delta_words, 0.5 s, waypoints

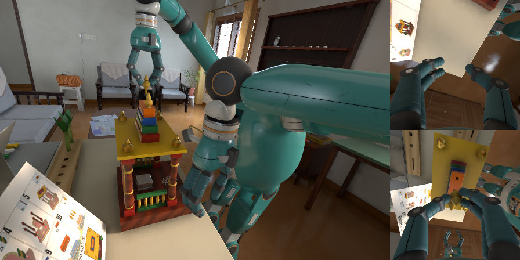R -145 93 584, 0 100 1, 79 0 62, 16, tips 0 -17 145, 12 15 146, -12 17 146. L 56 266 283, 0 100 0, 72 0 69, 40, tips 0 29 145, 12 -28 146, -12 -28 146. Base. Camera 539, 5 38 92, 99 -12 0

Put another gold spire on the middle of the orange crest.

R right 5 down 20 near 12 ccw 1 close 15t500504499i500496499m500497499 L right 0 close 1t500500500i500500500m500500500
